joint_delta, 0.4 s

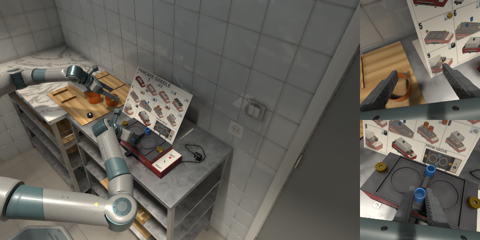R joints 69 48 -66 122 -134 76 54, 686 -194 118, 68 19 -71, 27 -96 0, 25. L joints 75 36 -70 96 -131 69 44, 813 156 127, 68 -19 -71, -27 -96 0, 102. Torso joints 711. Base. Camera 170 -940 981, 58 50 -65, 69 -72 5

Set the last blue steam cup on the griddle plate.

R500500500499500500499496 L491534509494511484479500 B500500500
